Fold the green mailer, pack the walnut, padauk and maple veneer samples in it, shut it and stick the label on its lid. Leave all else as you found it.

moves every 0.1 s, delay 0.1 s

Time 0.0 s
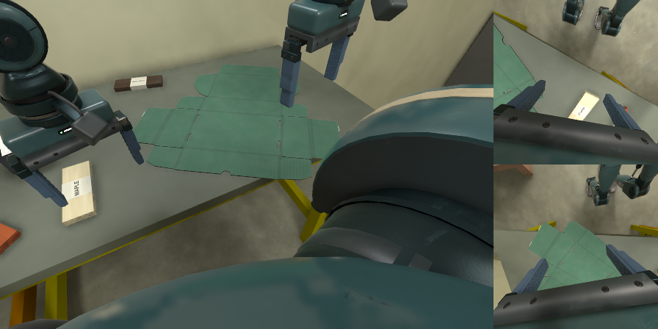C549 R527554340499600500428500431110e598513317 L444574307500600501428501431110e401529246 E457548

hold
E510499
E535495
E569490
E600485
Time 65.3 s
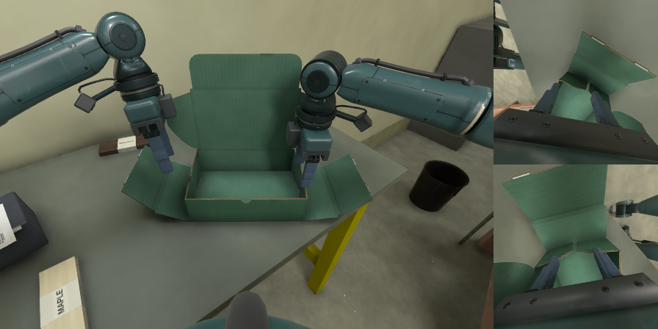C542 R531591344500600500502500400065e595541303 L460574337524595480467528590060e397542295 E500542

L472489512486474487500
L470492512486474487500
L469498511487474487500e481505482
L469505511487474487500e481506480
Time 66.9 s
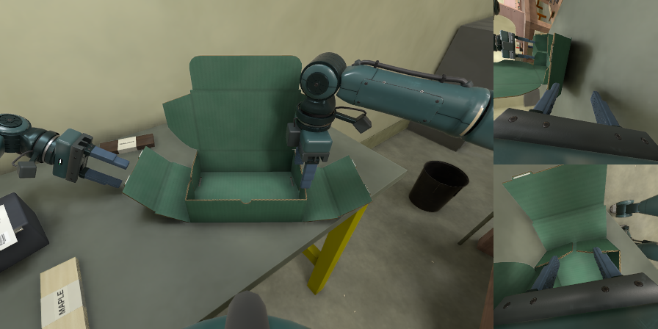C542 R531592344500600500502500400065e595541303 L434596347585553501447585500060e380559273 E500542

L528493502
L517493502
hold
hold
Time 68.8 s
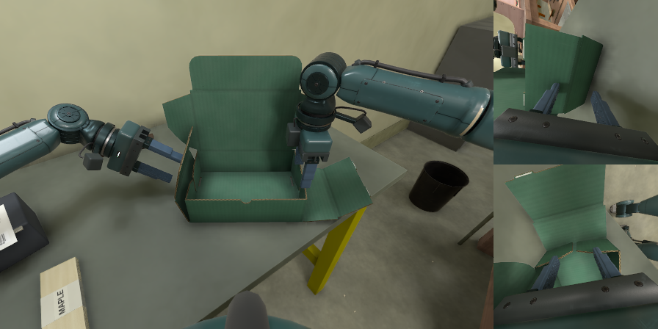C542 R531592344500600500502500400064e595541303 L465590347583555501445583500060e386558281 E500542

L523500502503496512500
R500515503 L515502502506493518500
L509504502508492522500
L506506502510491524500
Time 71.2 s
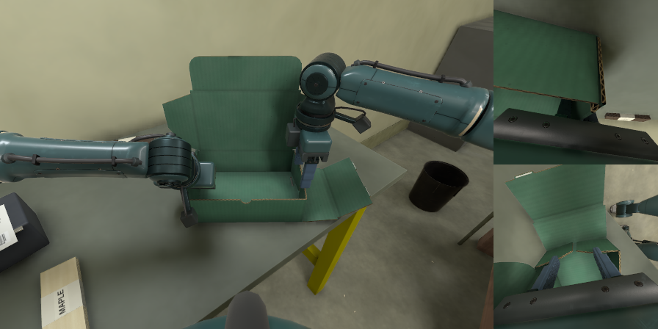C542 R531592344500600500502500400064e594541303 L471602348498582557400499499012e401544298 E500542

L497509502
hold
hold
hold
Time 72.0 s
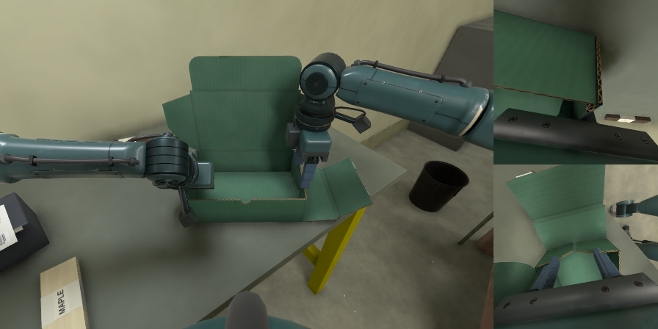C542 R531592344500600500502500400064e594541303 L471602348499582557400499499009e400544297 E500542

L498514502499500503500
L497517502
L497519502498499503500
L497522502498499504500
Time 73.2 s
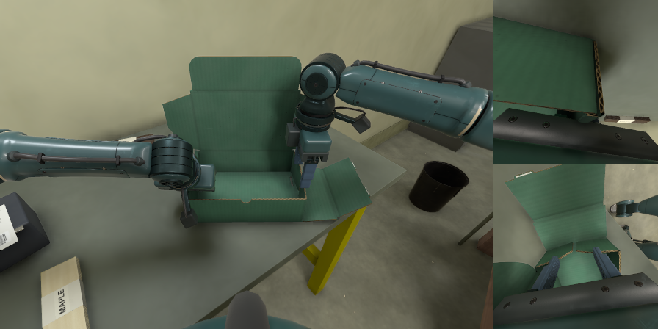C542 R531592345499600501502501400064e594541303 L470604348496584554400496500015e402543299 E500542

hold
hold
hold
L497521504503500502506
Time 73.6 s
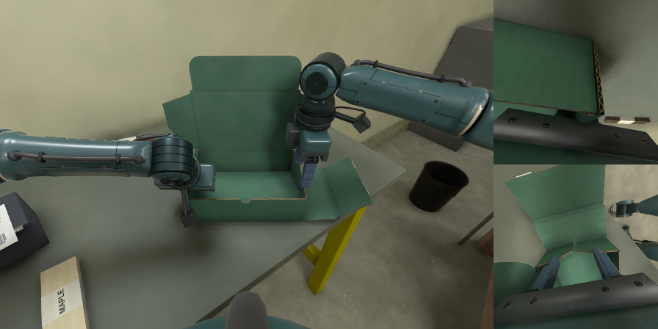C542 R531592345499600501502501400064e594541303 L470604347496584554400495500015e402543299 E500542

L498512504503500501500
L500501504503499500505
L501490504501499499500
L502479503497499498500
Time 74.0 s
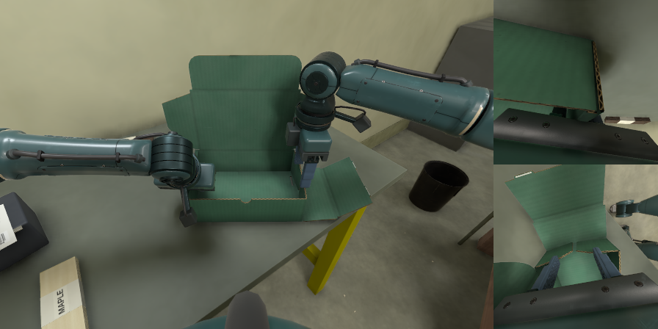C542 R531592344500600500502500400064e594541303 L470604347496585553400495499024e402543298 E500542

L501471501492499498500
Re499506500 L501470498488500499500e501479500
L502469495486500499500
L504472493486500499500
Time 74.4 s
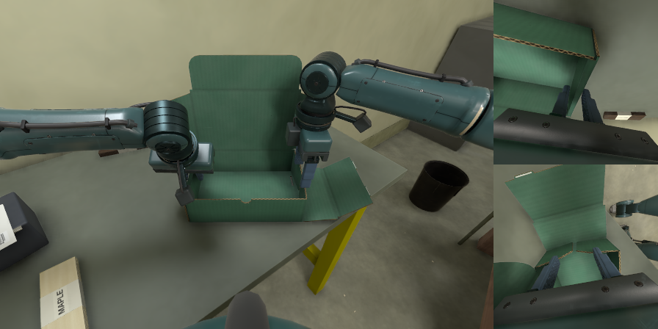C542 R531592344500600500502500400064e594541303 L471591346497591541400497499024e402535298 E500542

L503485495490500499500
hold
L500502502
hold
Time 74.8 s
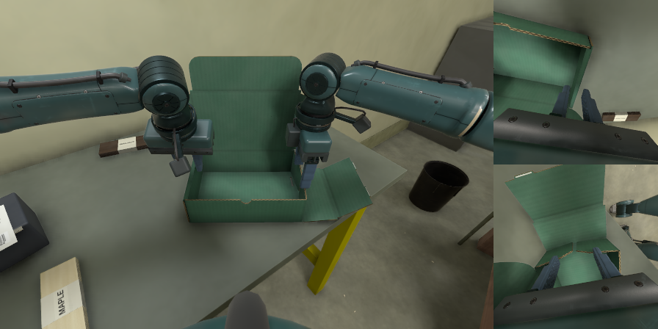C542 R531592344500600500502500400064e594541303 L472585343498595531400498499024e403533299 E500542

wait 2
L501504502496499500476
L501506502493499500500
L502508502493500500500
R501514503 L501510502494500500500
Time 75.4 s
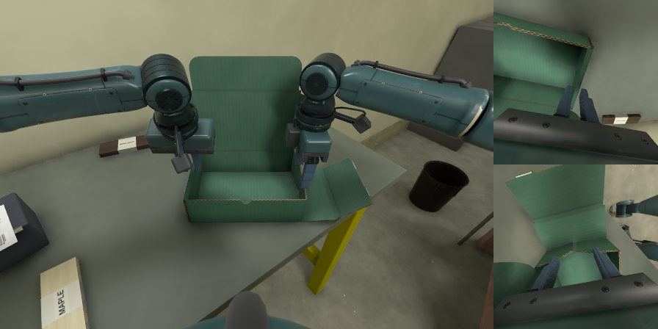C542 R531592344500600500502500400064e594541303 L472586344498597525400499498007e405534300 E500542

R501505503 L501512502
R501494502 L500513501
R501480499 L500514501
R501468495500500500475 L499518500
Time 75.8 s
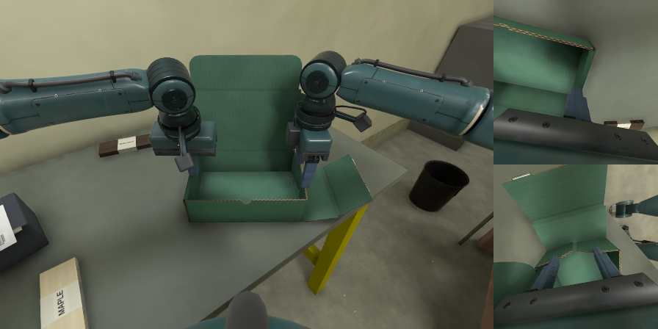C542 R531590343500600500502500400064e594539302 L473589343498598521400499499000e405535300 E500542

R509474498 L499519501
R519485503500500500460
R525491505499500500467 L499517501
R525492505498502501500e514495491 L499515500
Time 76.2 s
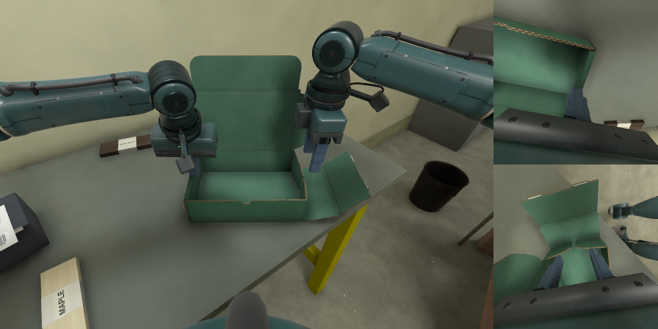C542 R537580343500600501502501400041e599536300 L473589344498597522400498499000e406535300 E500542

R525492506494510506500e514497491 L499513501e500501500
R525492506489519510500e515502490 L499512501e500502500
R525493506487523513500e515504490 L499511501e500503500
R525495506486524513500
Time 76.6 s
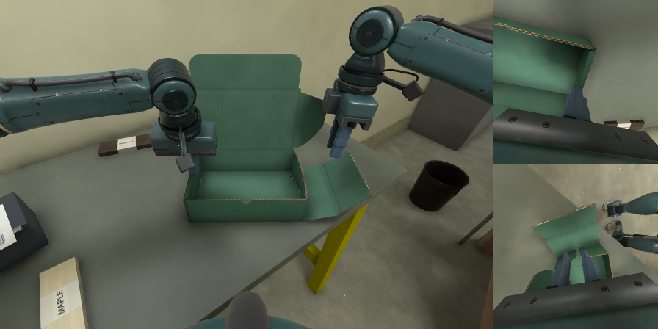C542 R548576345489599490483489402022e605536295 L473589344498598522400498499000e406535300 E500542

R525498506486525513500
R525502505486525513500
R525506505486525514500
R524510505486525514500
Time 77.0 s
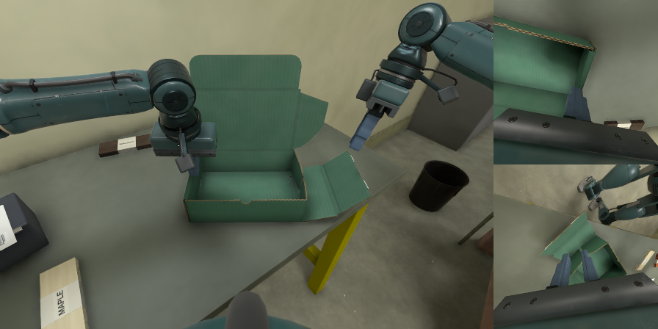C542 R559575346464591479455463419022e611540291 L473589344498598522400498499000e406534300 E500542

R523514505486524514500
R521516504486524513500
R520518504486525513500
R519519504486524513500
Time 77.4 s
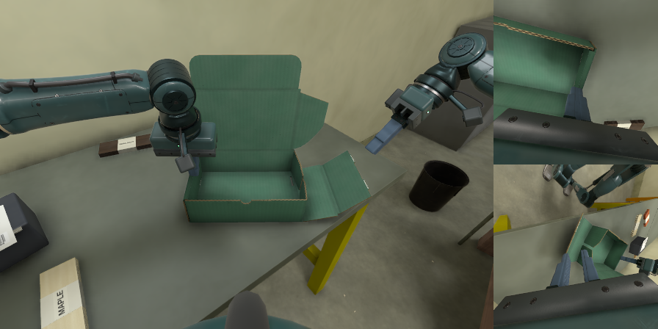C542 R568580348439576480440438449022e617547285 L473589343498598521400498499000e406534300 E500542

R519520504486524514500e511513485
R517522504486524513500e511512483
R513524504488522511500
R508526504490518509500
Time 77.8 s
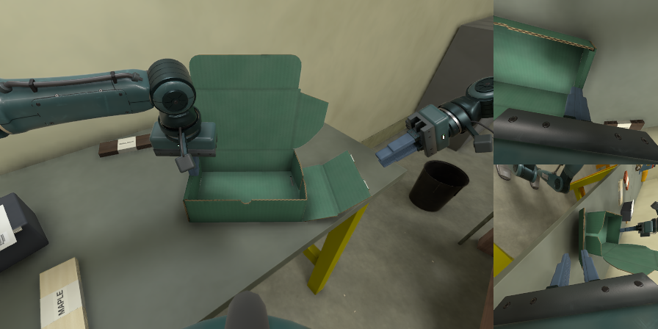C542 R576589349420559491442420486022e621553278 L473589344498598522400498499000e406534300 E500542

R498525502494510506500
R489524501
R480519501500500500500
R477515501
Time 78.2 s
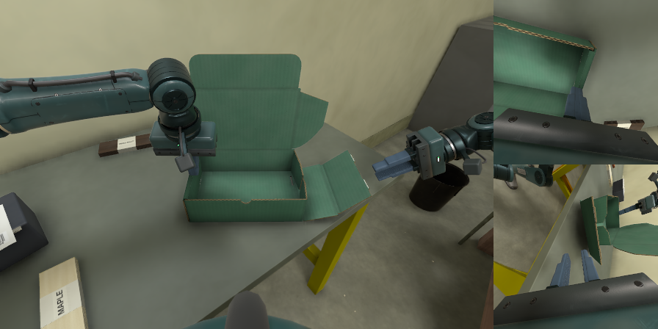C542 R574599349415553498447415499022e621558277 L473589344498598522400498499000e406534300 E500542

R475509501
R475504500500500500525
R480497500
R488493501
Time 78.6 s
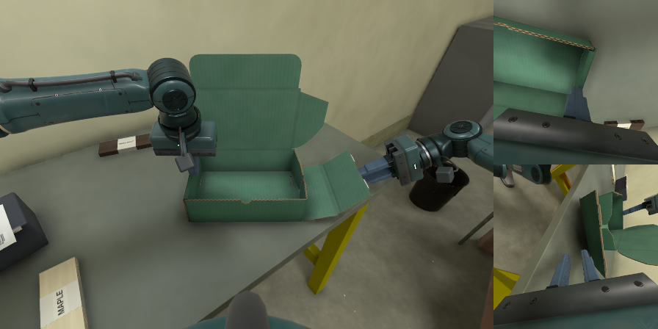C542 R564602349415553498447415499030e620559277 L473589344498598522400498499000e406534300 E500542

R495494502
hold
hold
hold
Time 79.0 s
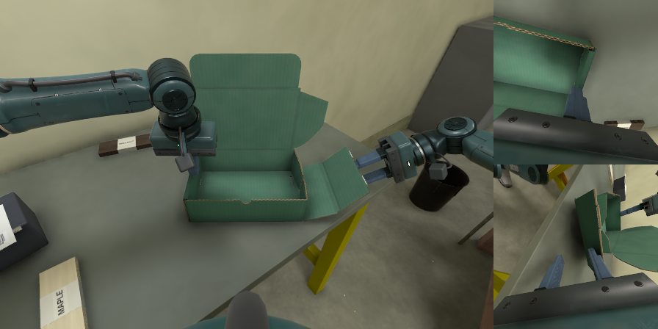C542 R562599349415553498447415498047e620559277 L473589344498598522400498499000e406534300 E500542

hold
hold
R499501500
hold
R500501500
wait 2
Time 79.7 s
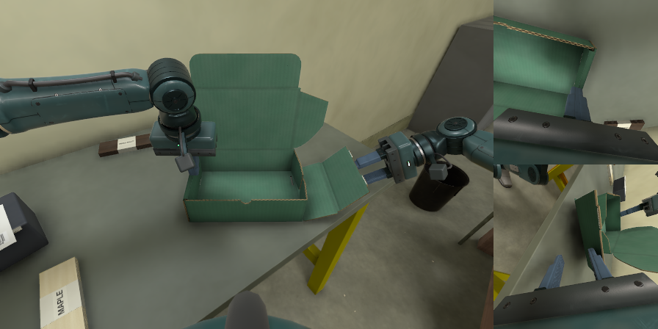C542 R562599349415553498447415498047e620559277 L473589344498598522400498499000e406534300 E500542

R494494501500500500510e501494501
R487488501500500500513
R482487501
R478489500
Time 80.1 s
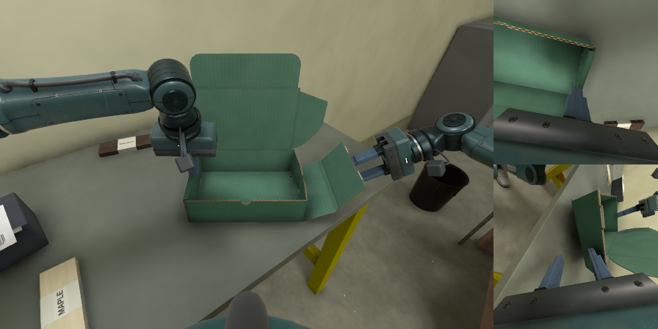C542 R557595349415553498447415498047e621557277 L473589344498598522400498499000e406534300 E500542

R473492500
R470495501
R468496501
R468496501499500499500
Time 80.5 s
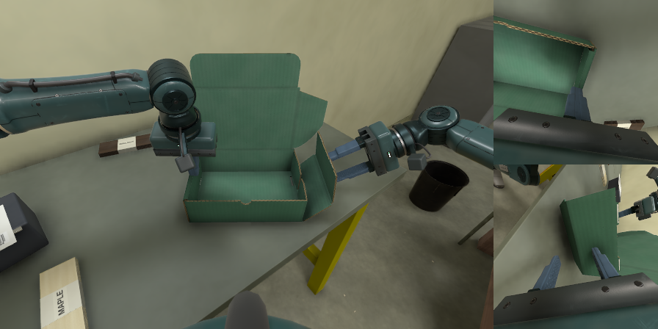C542 R545592348415553498447415498060e619557280 L473589344498598522400498499000e406534300 E500542

R469497500499500497500e493494511
R470498500500500496500
R470499500500500495500
R472499501501501493500
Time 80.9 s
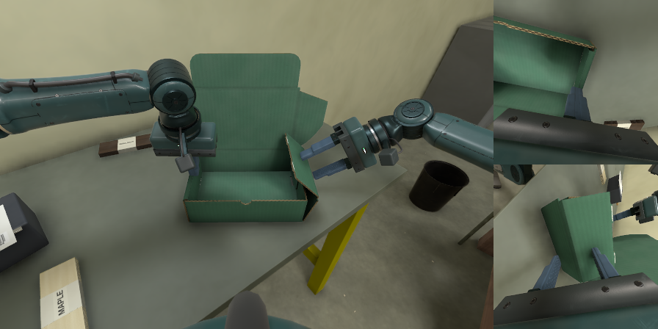C542 R532590348418557498443418499060e615555284 L473589344498598522400498499000e406534300 E500542

R481501501504504487500
R490503500507508480500
R494505500510509477500
R496506501511509476500
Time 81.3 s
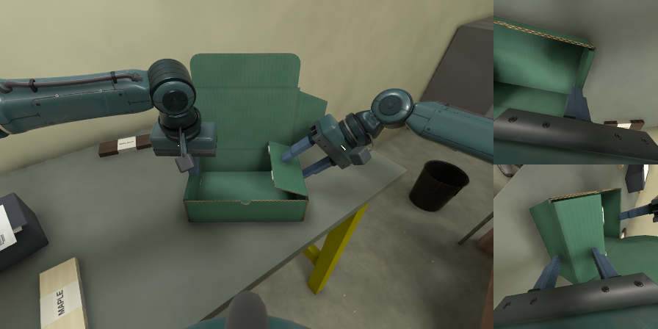C542 R526591348435575512424435497060e614547287 L473589344498598522400498499000e406534300 E500542

R496507501512508476500
R497507502512507476500
R498508502513506476500e481480517
R498508502513505476500e478481518
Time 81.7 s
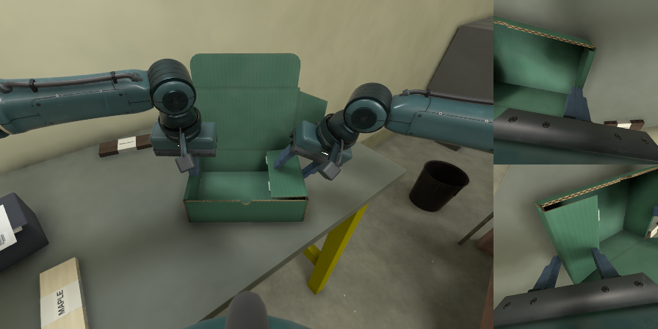C542 R525593348467588533406466497060e609538293 L473589344498598522400498499000e406535300 E500542

R499508502514504477500
R500508502514503477497
R501507502512501480500
R502508502509500485490
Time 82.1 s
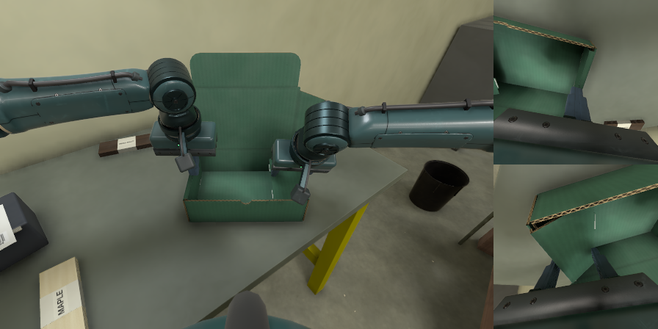C542 R524595348497585552400498497057e598533300 L473589344498598522400498499000e406534300 E500542

R504510502505500492500
R503512501501500498489
R504514501
R503515500498499500490
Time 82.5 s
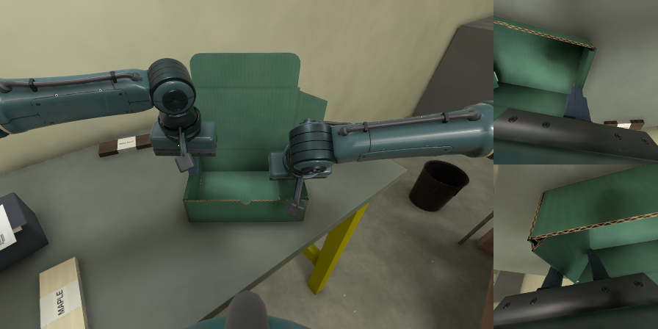C542 R526599348503582557400505498039e596535301 L472589344498598522400498499000e405534300 E500542

R504515501499500500490e503503499
R503516500499500501490
R504516500498500501490
R503515500498499501490
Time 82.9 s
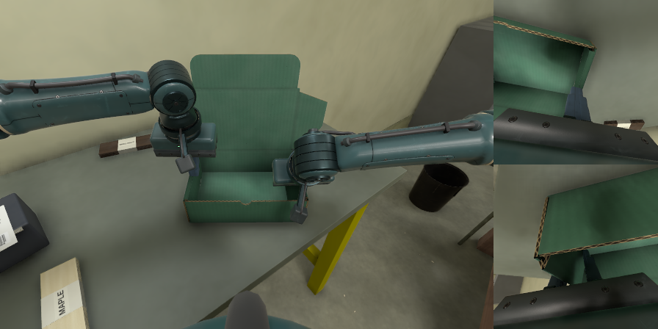C542 R528602348502582557400504498023e598536301 L473589344498598522400498499000e406535300 E500542

R504513501498500501490
R504511500498500501489
hold
R503510501
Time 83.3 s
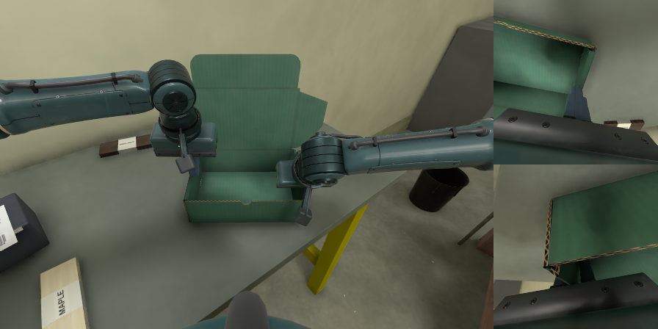C542 R530603348500582557400501498013e600537299 L473589344498598522400499499000e406535300 E500542

hold
hold
R502510501498500499497
hold
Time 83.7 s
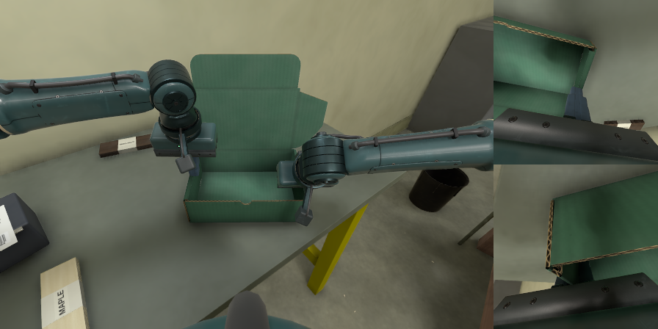C542 R530604348500582557400501498011e600537299 L473589344498598522400498499000e406535300 E500542

hold
hold
R501509501
hold
